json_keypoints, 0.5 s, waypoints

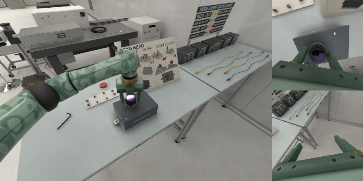R 431 -566 187, 72 -26 -65, -34 -94 0, 110. L 507 57 117, -1 -1 -100, 15 -99 1, 65. Base. Camera 144 5 531, 72 5 -69, 7 -100 0
{"right": {"points": [345.2, -535.1, 264.9, 453.2, -505.5, 187.0, 409.2, -627.5, 187.6]}, "left": {"points": [507.9, 58.3, 237.4, 513.8, 14.6, 118.0, 500.8, 98.6, 116.9]}, "base": [0.0, 0.0, 0.000]}

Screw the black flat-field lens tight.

{"right": {"points": [345.3, -535.2, 264.9, 453.2, -505.6, 186.9, 409.2, -627.6, 187.5]}, "left": {"points": [508.4, 57.3, 238.3, 548.6, 44.5, 118.2, 466.7, 67.2, 118.4]}}
